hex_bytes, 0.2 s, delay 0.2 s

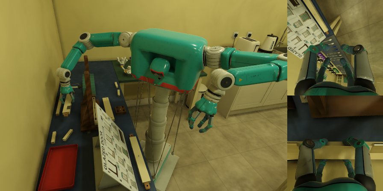R -489 741 1006, 1 100 -4, -51 -2 -86, 55, tips 0 -33 122, 33 0 122, 0 36 122, -35 0 122. L 254 477 524, -27 95 -18, 78 33 53, 42, tips 0 27 123, 27 0 123, 0 -28 123, -28 0 123. Base. Camera 1585, 4 55 84, 100 -7 0

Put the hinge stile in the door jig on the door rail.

86F90C6077CD86F81CADA800800800800800800800800800800800800800800800800800800AB6800800800800800800800800800800800800800800800
